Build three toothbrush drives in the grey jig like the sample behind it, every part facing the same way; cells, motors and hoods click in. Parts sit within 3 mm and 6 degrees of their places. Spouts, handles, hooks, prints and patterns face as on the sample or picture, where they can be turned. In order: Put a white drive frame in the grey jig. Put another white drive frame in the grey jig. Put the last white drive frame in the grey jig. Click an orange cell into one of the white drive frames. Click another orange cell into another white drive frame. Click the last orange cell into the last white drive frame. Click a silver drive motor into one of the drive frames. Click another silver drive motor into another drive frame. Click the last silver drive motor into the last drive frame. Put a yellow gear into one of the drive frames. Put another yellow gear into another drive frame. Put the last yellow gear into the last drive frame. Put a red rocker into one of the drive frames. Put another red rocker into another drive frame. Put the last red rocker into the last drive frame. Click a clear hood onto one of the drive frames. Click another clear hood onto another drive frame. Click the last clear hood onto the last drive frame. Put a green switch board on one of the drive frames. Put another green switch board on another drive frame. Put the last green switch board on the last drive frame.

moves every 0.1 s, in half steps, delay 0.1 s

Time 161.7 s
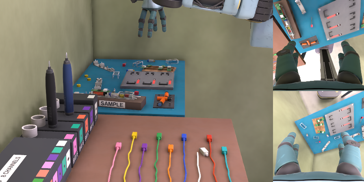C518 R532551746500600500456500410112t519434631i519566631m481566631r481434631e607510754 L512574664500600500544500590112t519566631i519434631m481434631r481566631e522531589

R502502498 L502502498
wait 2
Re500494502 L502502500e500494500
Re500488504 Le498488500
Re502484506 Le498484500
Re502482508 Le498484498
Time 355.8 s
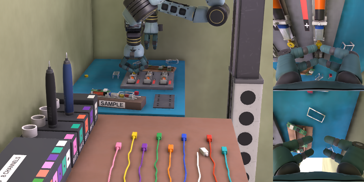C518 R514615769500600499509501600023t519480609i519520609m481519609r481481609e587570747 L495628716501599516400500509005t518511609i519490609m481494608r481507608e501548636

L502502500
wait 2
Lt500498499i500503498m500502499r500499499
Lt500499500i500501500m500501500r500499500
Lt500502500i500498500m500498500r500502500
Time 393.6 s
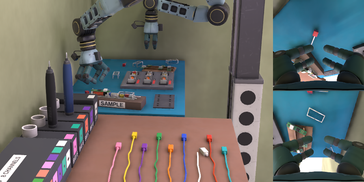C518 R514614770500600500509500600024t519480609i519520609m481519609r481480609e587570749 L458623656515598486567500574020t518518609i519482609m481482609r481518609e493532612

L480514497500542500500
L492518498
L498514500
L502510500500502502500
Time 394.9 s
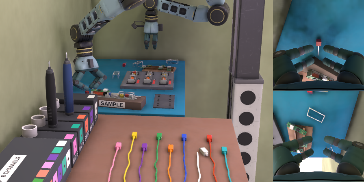C518 R514614770500600500509500600024t519480609i519520609m481519609r481480609e587570749 L454631655511598483584500555020t518518609i519482609m481482609r481518609e494537621

L502514500
hold
hold
hold
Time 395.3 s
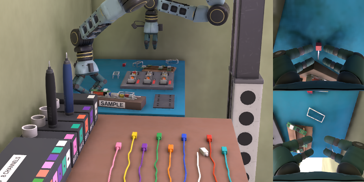C518 R514614770500600500509500600024t519480609i519520609m481519609r481480609e587570749 L454633655511598482584500554020t518518609i519482609m481482609r481518609e494538622

Lt500495500i500505500m500505500r500495500
hold
Lt500495500i500505500m500505500r500495500
Lt500495500i500505500m500505500r500495500
Lt500497500i500503500m500505500r500495500
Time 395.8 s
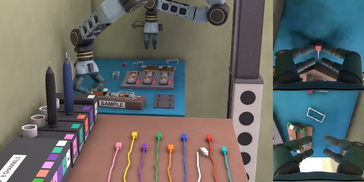C518 R514614770500600500509500600024t519480609i519520609m481519609r481480609e587570749 L454633655511598482584500554011t518513609i519486609m481487609r481513609e494538622

Lt500501500i500500499m500505500r500495500
Lm500505500r500495500
Li500500499m500505500r500495500
Lt500497499i500503499m500501499r500499499
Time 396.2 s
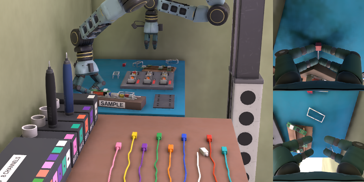C518 R514614770500600500509500600024t519480609i519520609m481519609r481480609e587570749 L454633655511598482584500554011t518513609i519486609m481493609r481507609e494538622

Lt500496498i500505498m500502497r500498497
Lt500495497i500507496m500504495r500496495
hold
Lm500504498r500496498
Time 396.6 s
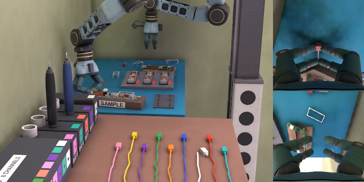C518 R514614770500600500509500600024t519480609i519520609m481519609r481480609e587570749 L454633655511598482584500554008t518512609i519488609m481494608r481506608e494538622

Lr500497498
hold
Lt500496498
L502500500500498500500
L506492504500494500500
L517476513500484500500
L542450536500460500500
L569428561500432500500
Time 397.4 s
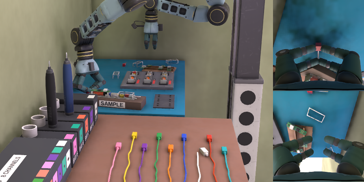C518 R514614770500600500509500600024t519480609i519520609m481519609r481480609e587570749 L454632656512598483582500557008t519511609i519488609m481494608r481506608e494537621

L596428588500400500500
L615442609500378498500
L625464623500366498500e504508500
L625482629502360498500
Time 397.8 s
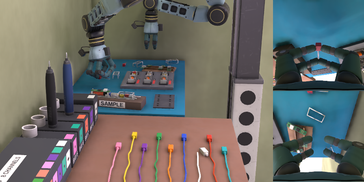C518 R514614769500600500509500600024t519480609i519520609m481519609r481480609e587570749 L469620670518598491543501590008t519511609i519488609m481494608r481506608e493533615

L622494631502358498500
L618502631502358498500
L613508629502358498500
L607514624502360498500
